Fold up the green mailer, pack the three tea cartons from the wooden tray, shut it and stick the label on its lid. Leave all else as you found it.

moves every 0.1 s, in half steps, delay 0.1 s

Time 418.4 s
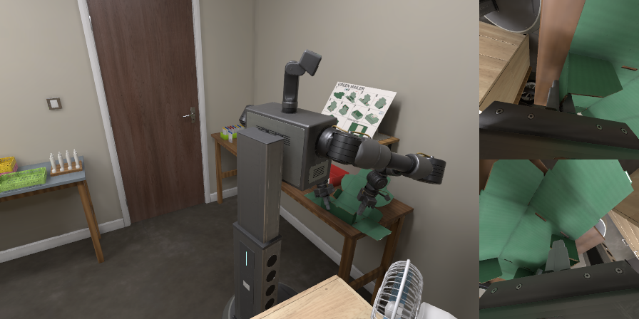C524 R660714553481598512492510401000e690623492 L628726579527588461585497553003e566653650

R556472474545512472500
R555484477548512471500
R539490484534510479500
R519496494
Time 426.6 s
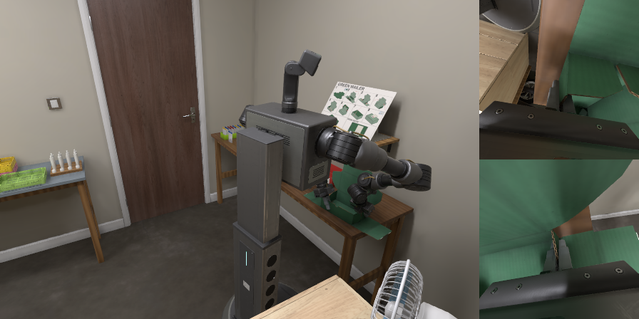C524 R673727565547583530554500416002e683636502 L628726580529587461584497554003e565653650

hold
L499510498499502503523
L499506498
L499504498
L498494501
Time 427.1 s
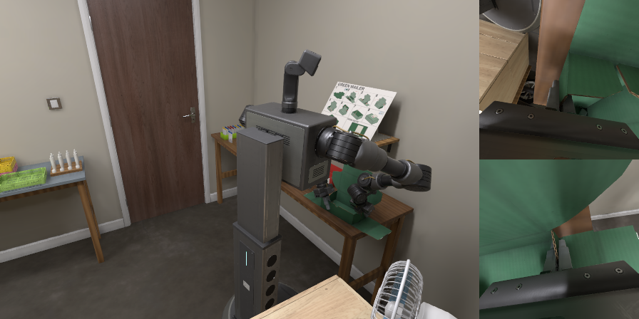C524 R673727565547583530554500416002e683637502 L628726579528587460584498554014e565653650

L488460518
L476428536500504500500e488452549
L472422547506510499500
L475436550513522499500
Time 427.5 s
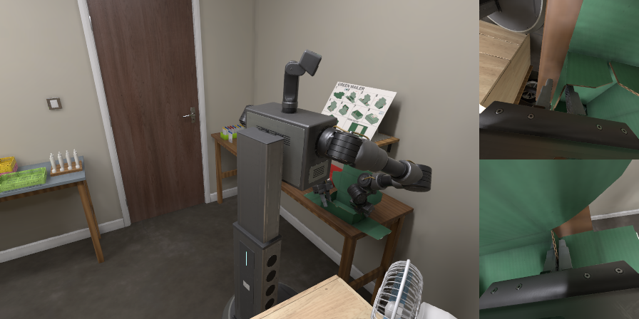C524 R673727565547583530554500416002e683636502 L625717584527588460585497552026e564646657

L482460549523536497500
L486480549530550494500
L488492549534556494500
L489496550534558494500
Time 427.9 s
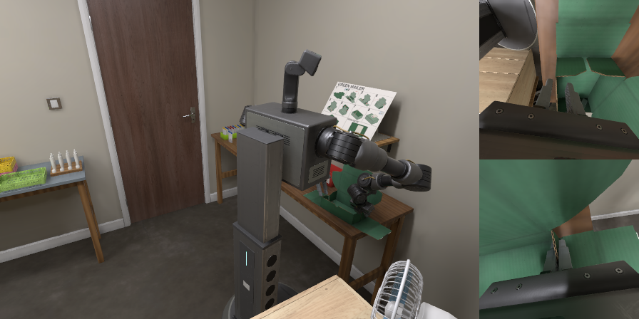C524 R673727565547583530554500416002e683636502 L621710594521593469596488526026e568635661

L489498557536558493500
L487502562536558493500
L484508570536558493500
L484516574536558493500
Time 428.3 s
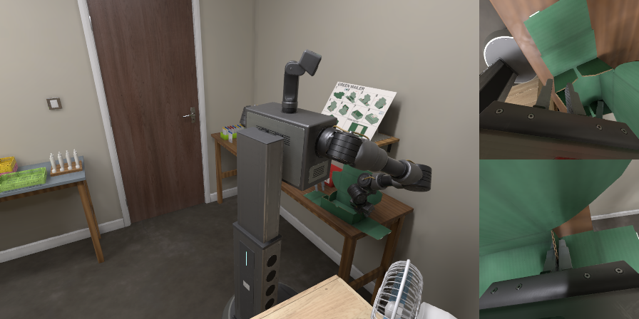C524 R673727565547583530554500416002e683636502 L618710606516598485597481483026e571628662

L483524583534556494500e487478516
L482528590534556494500
L482530595536558493500
L480532591536558493500
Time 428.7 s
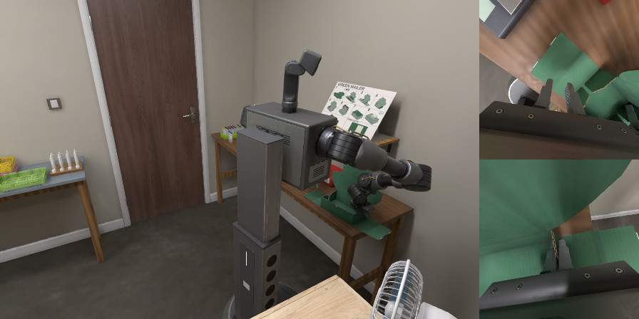C524 R673727565547583530554500416002e683636502 L615714623518598502581486443026e566625667

L481536584533552495500
L485540572528544495500
L491552545518528497500
L497558519
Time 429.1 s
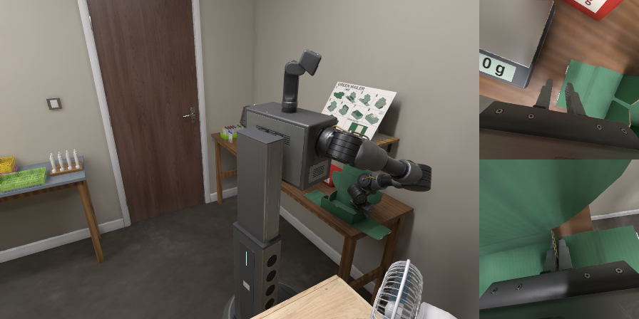C524 R673727565547583530554500416002e683636502 L611722638525595516556499417026e558628670

L501542502
L502518499
hold
hold
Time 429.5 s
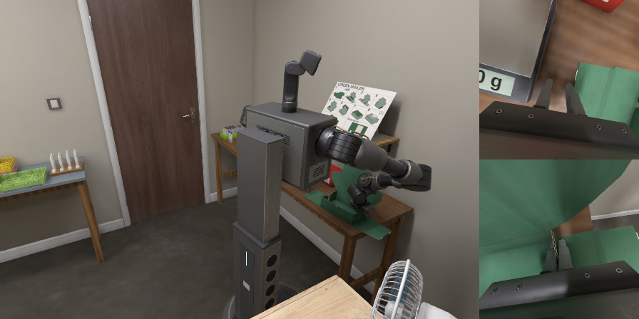C524 R673727565547583530554500416002e683636502 L611729640526595517554500416026e557631669

hold
hold
L501506497
L499514494
L502512490
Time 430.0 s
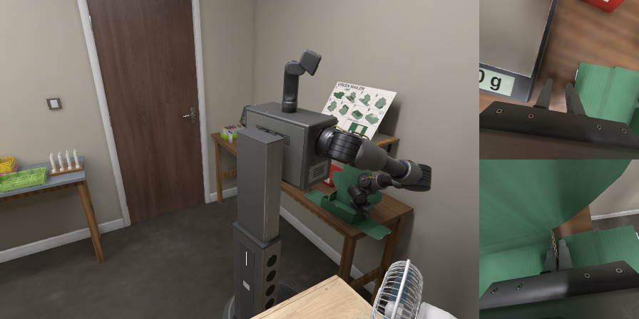C524 R673727565547583530554500416002e683636502 L611730639526595517555500416026e557632669

L505506491
L508504488
L509504485
L508500488
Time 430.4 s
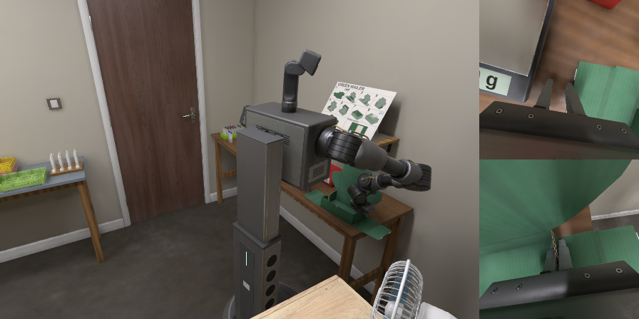C524 R673727565547583530555500416002e683636502 L612730638526595517555500416025e559633668

L507494491497498499500
L507478491491500495500
L507464486482500488500
L511456480467500479500e427478542
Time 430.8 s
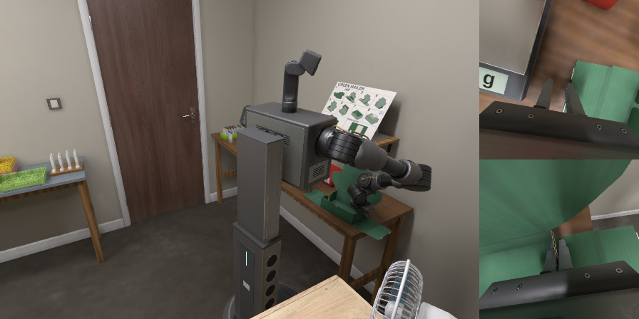C524 R673727565547583530554500416002e683636502 L612728637527595515555497417025e556631670

L516458471454500469500e402488541
L526472463448500465500
L532488454450502465500
L541494443458498463500
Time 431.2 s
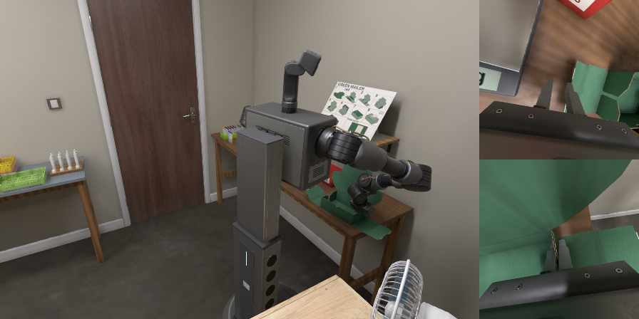C524 R673727565547583530554500416002e683636502 L615721632545589488552463423025e539632676

L546490444468492459500
L545476448476482454500
L544466451483476451500
L528476473491480465500
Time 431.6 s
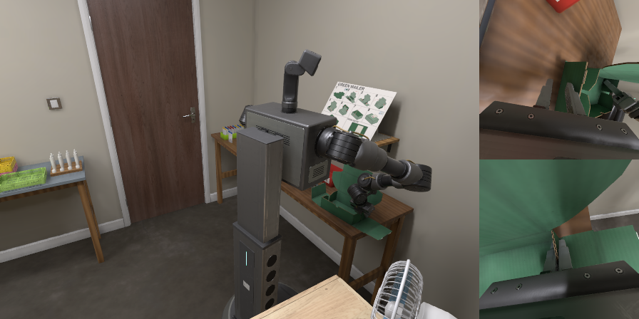C524 R673727564547583530554500416002e683636502 L624718622569569476542435437026e529644671

L514488492
hold
hold
L502502499
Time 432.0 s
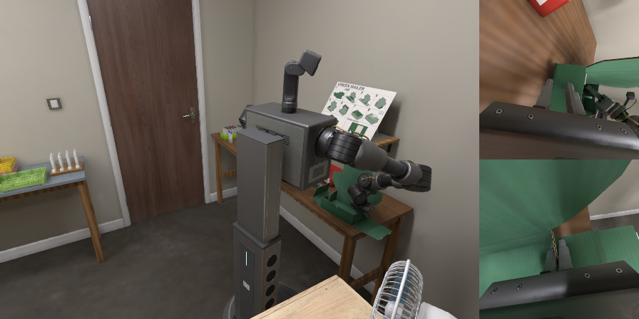C524 R673727564547583530554500416002e683637502 L626715620577560479539429441026e526647670

L509496490494500496515
L522486471485500491500
L533480455479500487500
L540480451482500488500
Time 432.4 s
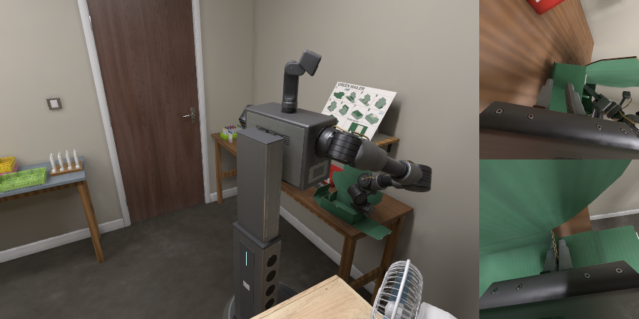C524 R673727564547583530554500416002e683637502 L628714616580555476536424445035e527649668

L541488452e538518482
L538496456503500501500
L536510461515500509500
L533526466525500518500
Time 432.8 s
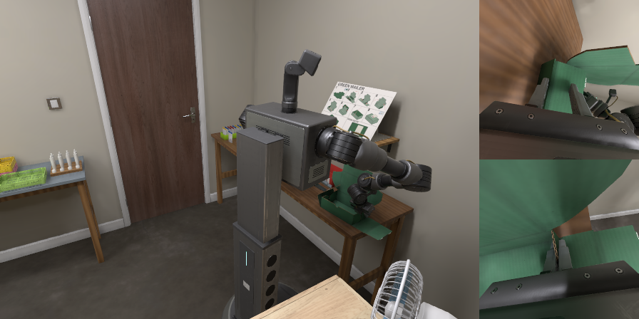C524 R673727564547583530554500416002e683637502 L636711607581552473533421448041e536652664

L527538478537500526500
L519542490547500534500
L514542498553500538500
L516542502558498539497
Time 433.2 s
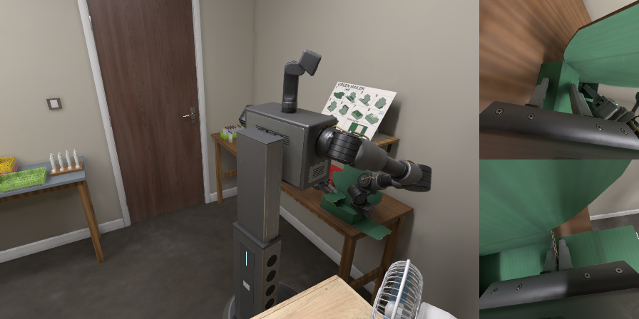C524 R673727564547583530554500416002e683636502 L640718603570571489545444431041e553651659

L519538509561498535500
L520530516563498530490
L517522515549498523500
L512512508527498512509
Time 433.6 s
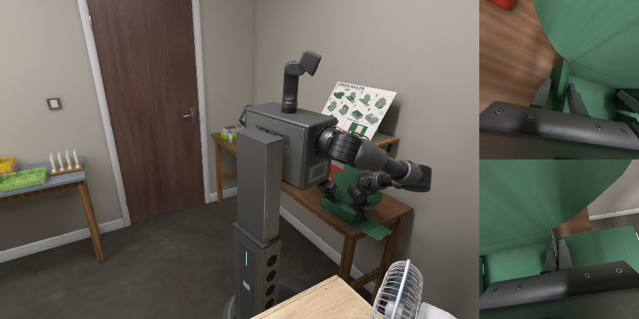C524 R673727564547583530553500415002e683637502 L643724604553582522554487417031e571654644

L506506504
L503504503500500500500
hold
hold
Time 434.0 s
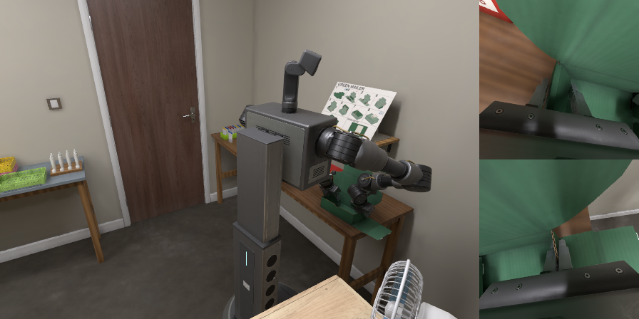C524 R673727564547583530554500416002e683636502 L644724604550582528555495417040e573655641

hold
L497502508503500501460
L493502514506500504500
L492502517507500506500
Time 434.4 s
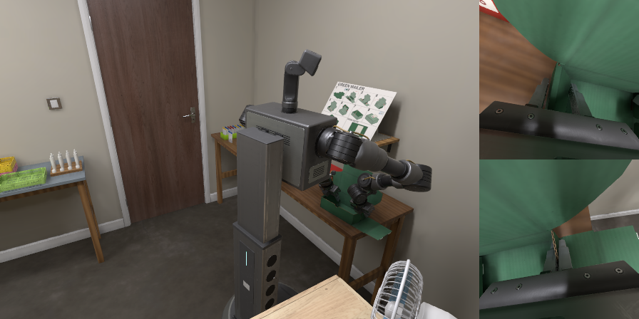C524 R673727565547583530555500416002e683636502 L643725605550582529555497416039e572655641

L493502514506500504500
L495502513
hold
hold
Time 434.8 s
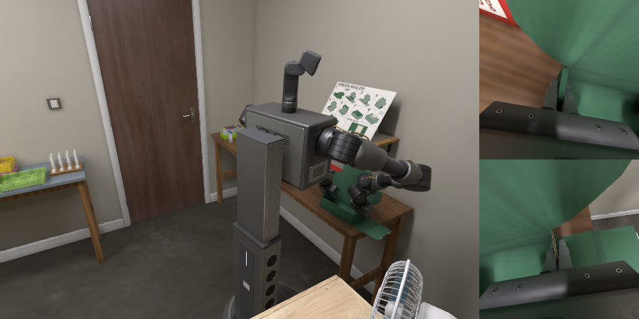C524 R673727565547583530554500416002e683636502 L642724608549582531555499416009e572656641

L500508500501500502500
hold
hold
L500510500500500500508
L500514500
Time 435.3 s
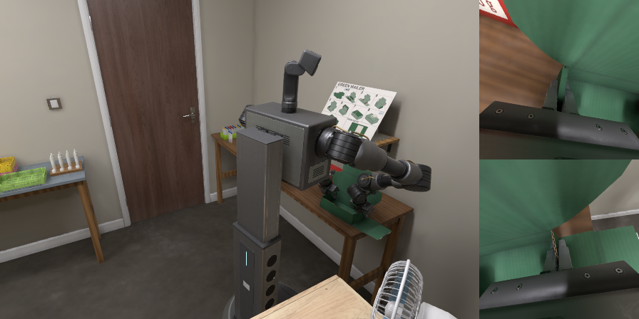C524 R673727565547583530554500416002e683637502 L642724608548582532555500416009e572656641

L500520500
L500522500499500503508
L500524500
L502524499
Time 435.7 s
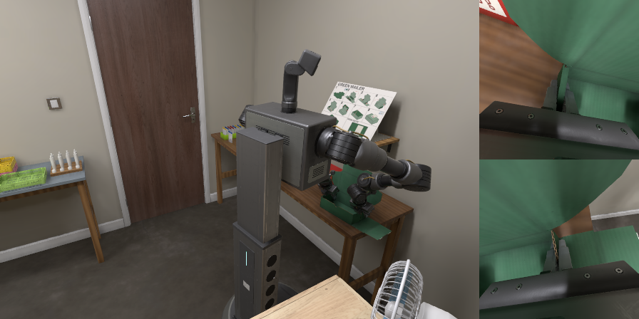C524 R673727565547583530554500416002e683636502 L642725608547583531555500416010e572656641

L502522499
hold
hold
L503518501
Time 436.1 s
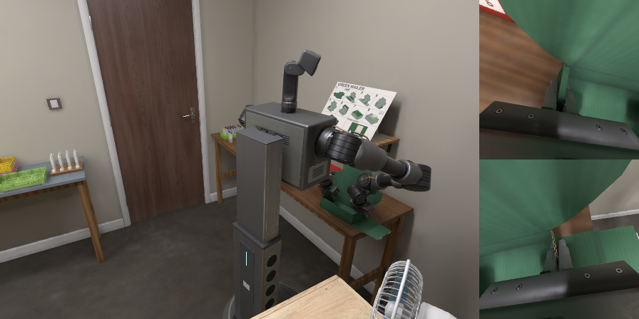C524 R673727565547583530554500416002e683636502 L642726607546583530555500416010e572656640

hold
hold
hold
R501506502504500494538 L503516501502500495507
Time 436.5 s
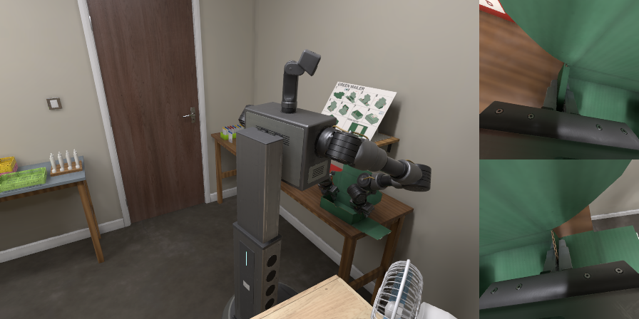C524 R673727565547583530554500416002e683636502 L642726607546583530555500416010e572656640

R501504502
R501502502 L503514501
R498494501504498498500 L503512501505500496500
R491460495509496520500
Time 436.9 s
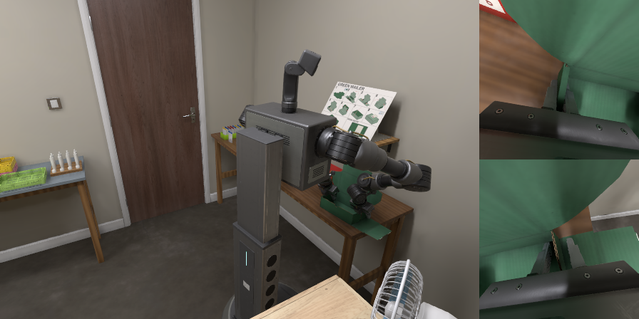C524 R673727565547583531554500416040e683636502 L642726607546583530555500416010e572656641

R487424486514494544500e540420420
R494410470510494550500
R506424452502494540500
R526456428489496520500
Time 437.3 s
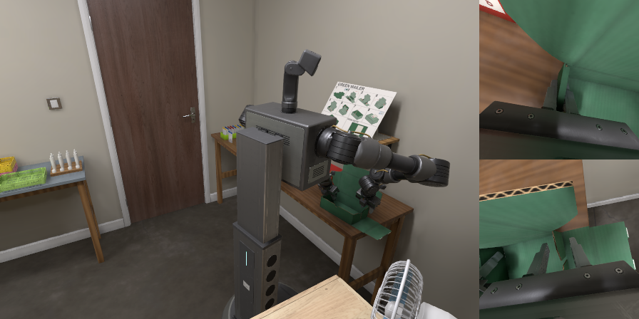C524 R671711559522590537554521419040e690621486 L642726607546583530555500416010e572656641

R543484406477498501500
R551502396470500491500
R553510395471500488500e503474462
R550528398481500491500e495488441
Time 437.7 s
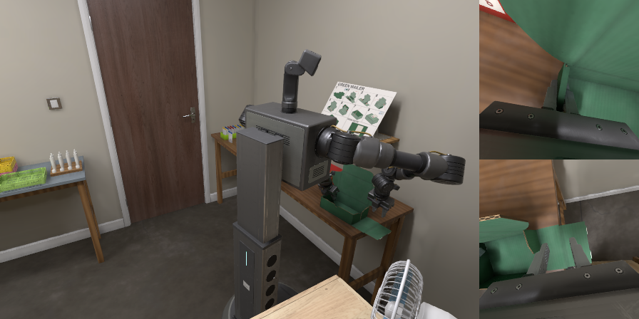C524 R680710539524595522555505417040e691614475 L642726607546583530555500416010e572656641

R545546407490500496500e485508424
R538560421
R530566437
R517568464
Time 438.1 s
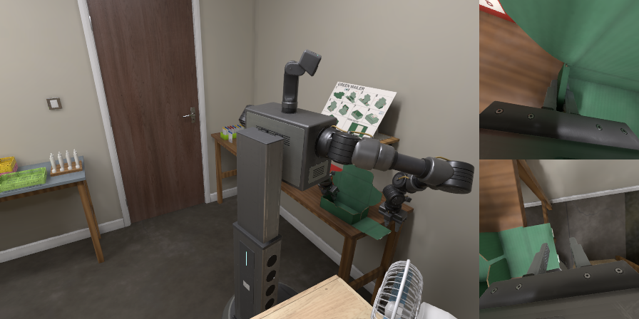C524 R688720522525595517555501417040e688617461 L642726607546583531555500416010e572656641

R508566488
R503544501
hold
hold
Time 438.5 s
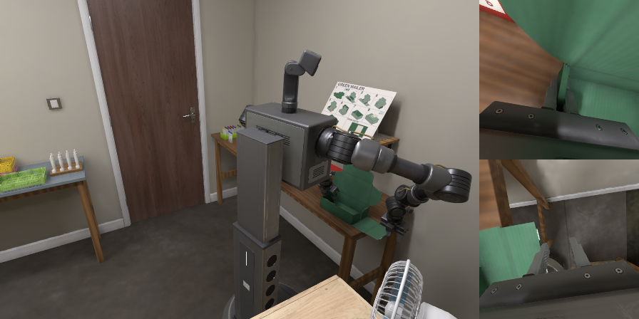C524 R689729520525595517555500417040e686622461 L642726607546583530555500416010e572656640

hold
R498510501
R494516502500502500500
R492514506
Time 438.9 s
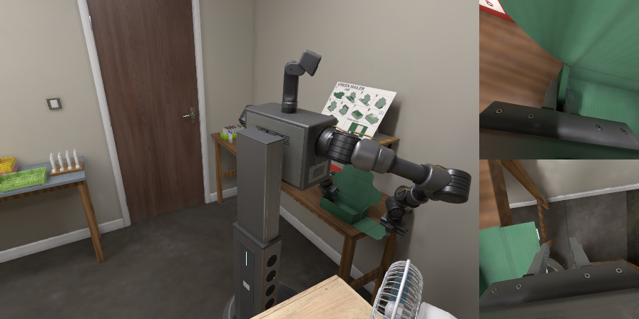C524 R688731520526595518555501416040e686623461 L642726607546583530555500416010e572656641

R493506509
R496502510
R496500510
R497496508
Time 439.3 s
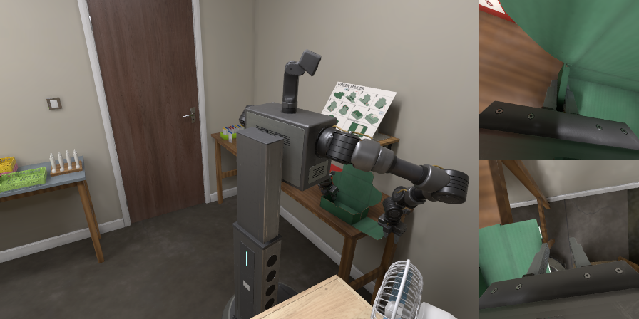C524 R687731522526595517554500416040e686624463 L642726607546583530555500416010e572656641

R497490508
R496476510507500506500
R493464514515500511500
R490458522531500522500
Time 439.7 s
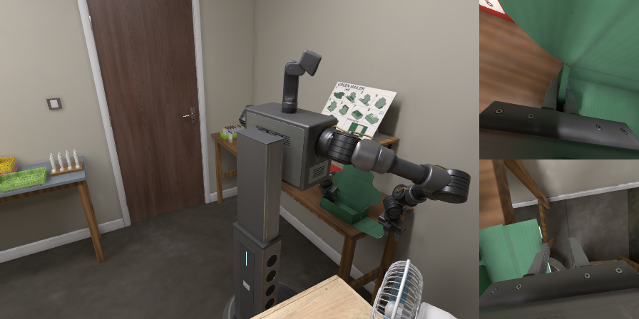C524 R686727522523595521554505416039e686621460 L642726607546583530555500416010e572656640

R484460529546498531500e476474419
R478472540553498534500e475488430
R473488548553500532500
R469498559550502525500
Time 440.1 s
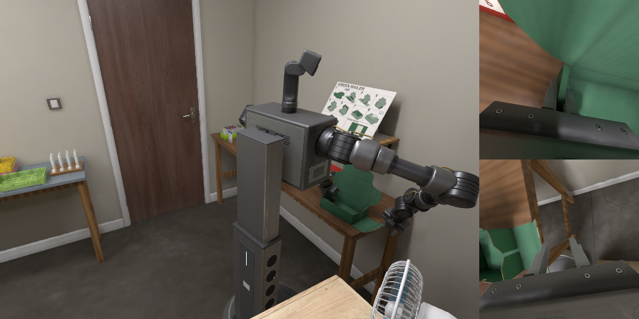C524 R682721528505587550549541424040e682619447 L642726607546583531555500416010e572656641

R468494563547508515500
R469482565551518502500
R473468564552524495500
R486476539536520493500
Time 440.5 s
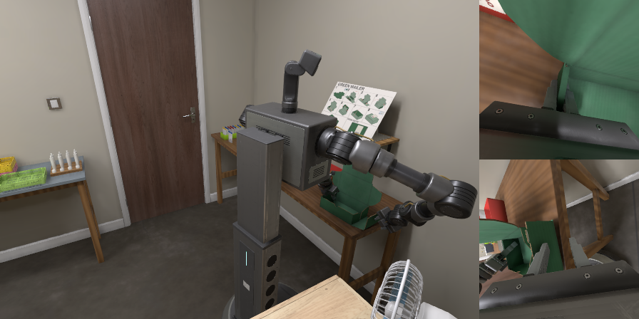C524 R676718540508565575540567438040e677628444 L642726608546583530555500416010e572656641

hold
hold
hold
hold
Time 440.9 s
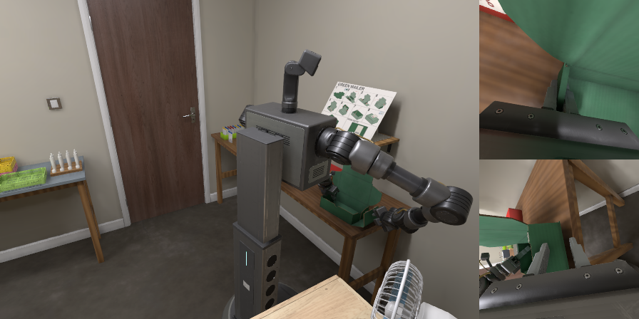C524 R675716542512560579539571441040e676630443 L642726608546583531555500416010e572656641

R490490522508500508500
R479478542516500513500
R471474556519500514500
R472478557515500511500
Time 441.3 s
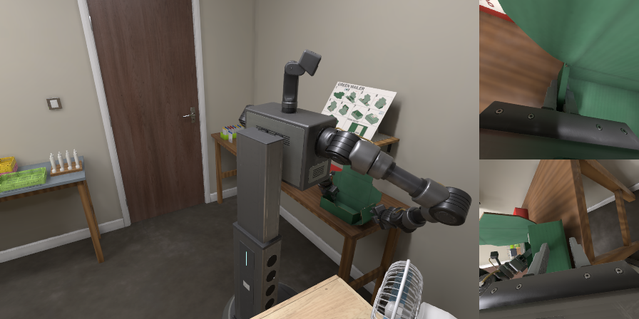C524 R672713548508553584534578447040e676633445 L642726608546583531555501416010e572656641

R472488557506500504500e509520535
R473498555497500497500e512518543
R478514551485500489500
R483538546471500482500
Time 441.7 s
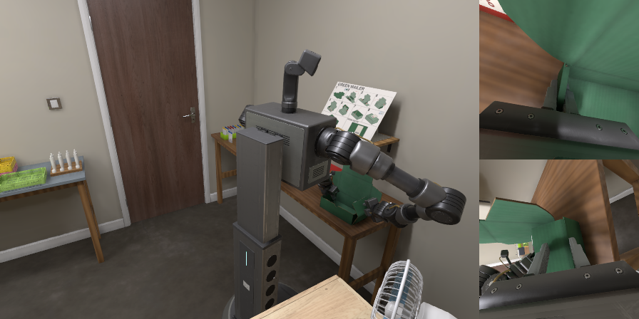C524 R666711558509554584535577447040e678636453 L642726608546583531555501417010e572656641

R492544538456500473500
R500544522447500466500 L503512497
R505544513442500461500
R510544513442500461500e522502623
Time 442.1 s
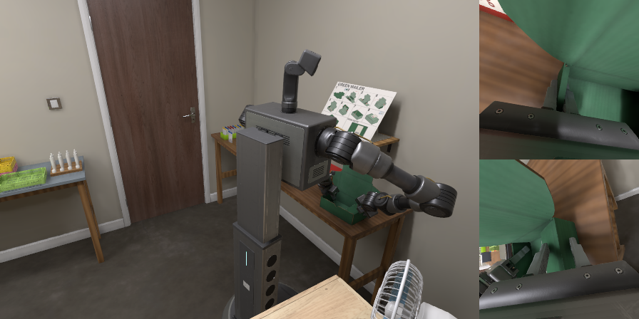C524 R665719563523575562549547426040e681639469 L642726608546583531555501417010e572656640

R518532512449502461500
R523526512455502460500
R521518508465502469500e477542584
R516508502481502482500
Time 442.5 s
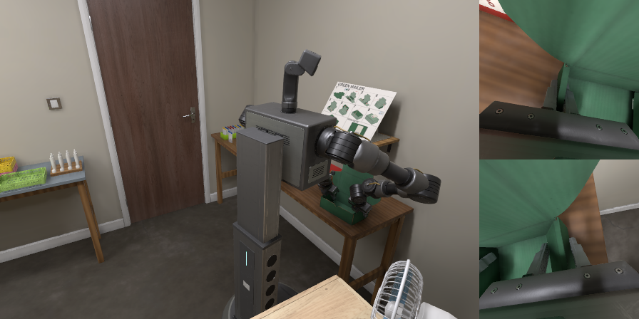C524 R668724566543582538555510417040e682642491 L642726608546583531555500417010e572657640

hold
R506504498497502499500
hold
hold
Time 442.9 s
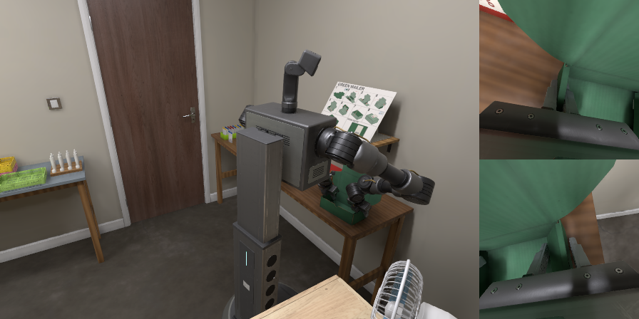C524 R668724566546582535555506416040e680645492 L642726608546583531555501417010e572657640

hold
R507504495497500499460
R511504489495500498500
R513504486494500496500
